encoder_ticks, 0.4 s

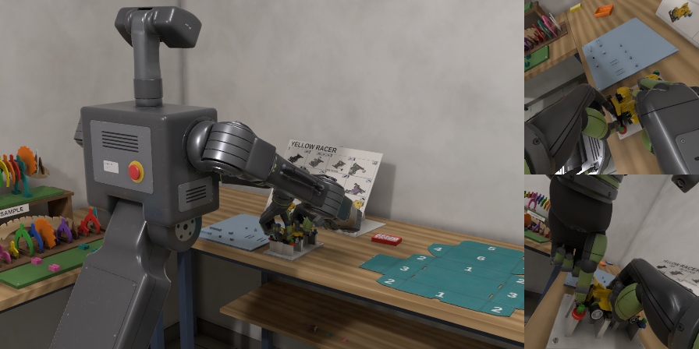R joints 60 16 -84 32 -13 63 76, 567 -12 66, -2 68 -73, 23 71 66, 0, tips 21 45 81, 16 53 126, 6 44 75, -10 40 66, -23 39 59. L joints 64 -4 -85 66 43 -105 163, 507 -27 59, 26 -20 -95, -2 -98 21, 6, tips 15 -32 124, 16 -62 126, 6 -44 74, -10 -40 66, -21 -39 59. Torso joints 455. Base. Camera -905 -1022 664, 77 59 -23, 61 -80 0
2725,2227,1089,2415,1906,2760,2911,0,21,45,81,16,53,126,6,44,75,-10,40,66,-23,39,59,2782,2002,1081,2800,2535,852,3903,6,15,-32,124,16,-62,126,6,-44,74,-10,-40,66,-21,-39,59,455,0,0,2048

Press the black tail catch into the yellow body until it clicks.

2714,2214,1081,2376,1894,2768,2902,0,21,45,81,23,23,110,6,44,74,-10,40,67,-23,39,59,2781,1993,1080,2779,2533,861,3895,5,15,-33,124,15,-61,126,6,-44,75,-10,-40,65,-21,-39,59,454,0,0,2048
